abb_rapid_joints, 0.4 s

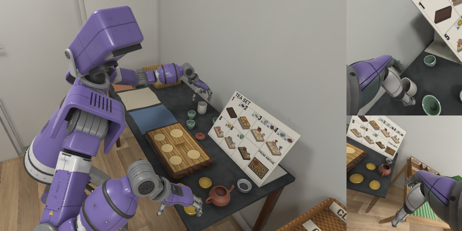R joints -8 43 53 144 63 -89 12, 308 -375 979, 0 0 -100, 100 0 0, 96, tips 15 -12 123, 21 106 124, 4 106 125, -13 107 122. L joints 72 41 -28 61 51 -62 -4, 647 393 886, -1 0 -100, -100 6 1, 84, tips 16 3 124, 24 -96 126, 6 -97 125, -10 -40 66. Torso joints 440. Base. Camera 185 -762 1636, 19 79 -59, 98 -21 3
T_ROB_R: MoveAbsJ [-7.9,43.2,52.8,143.5,62.9,-88.7,11.8], vmax, fine, tool0;
T_ROB_R: g_MoveTo 96.0;
T_ROB_R: Set_thumb [14.9,-12.0,123.1];
T_ROB_R: Set_index [21.1,105.6,124.2];
T_ROB_R: Set_middle [3.9,106.3,125.3];
T_ROB_R: Set_ring [-12.5,106.7,121.6];
T_ROB_L: MoveAbsJ [72.4,41.4,-27.7,61.3,51.0,-62.2,-4.4], vmax, fine, tool0;
T_ROB_L: g_MoveTo 84.2;
T_ROB_L: Set_thumb [15.5,2.7,124.4];
T_ROB_L: Set_index [23.5,-96.3,125.6];
T_ROB_L: Set_middle [6.0,-96.7,125.3];
T_ROB_L: Set_ring [-10.1,-40.3,66.5];
Set_torso [440.3];
Set_base [0.0,0.0,0.0];

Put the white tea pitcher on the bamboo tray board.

T_ROB_R: MoveAbsJ [-7.9,43.2,52.8,143.5,63.0,-88.7,11.8], vmax, fine, tool0;
T_ROB_L: MoveAbsJ [77.2,36.7,-28.0,45.8,48.4,-55.6,-7.6], vmax, fine, tool0;
T_ROB_L: g_MoveTo 84.4;
T_ROB_L: Set_middle [6.0,-96.3,125.3];
T_ROB_L: Set_ring [-10.1,-40.3,66.6];
Set_base [0.0,0.1,0.0];
